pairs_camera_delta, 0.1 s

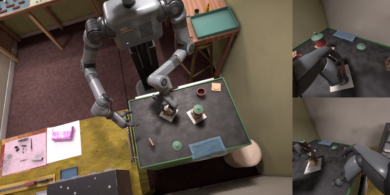R -78 131 1114, 75 -5 66, 42 81 -42, 55, tips 17 -2 124, 28 94 125, 6 44 75, -13 40 67. L 136 89 1127, -17 66 73, -93 -36 11, 29, tips 17 -13 124, 26 -72 125, 6 -45 64, -14 -43 56. Base. Camera 1167, -17 -38 -91

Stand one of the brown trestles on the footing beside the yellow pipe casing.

R: position x=+0 y=+0 z=+0 grip=-1 thumb thumb_x=+0 thumb_y=+0 thumb_z=+0 index index_x=+0 index_y=-1 index_z=+0 middle middle_x=+0 middle_y=+0 middle_z=+1 ring ring_x=+0 ring_y=+1 ring_z=+0 | L: position x=+0 y=+0 z=+2 rotation rx=+0.4 ry=-1.3 rz=+0.5 grip=-15 thumb thumb_x=+2 thumb_y=-12 thumb_z=-1 index index_x=-1 index_y=+11 index_z=-2 middle middle_x=+0 middle_y=+0 middle_z=+0 ring ring_x=+0 ring_y=+0 ring_z=+0 | base forward=+0 left=+0 turn_left=+0.0
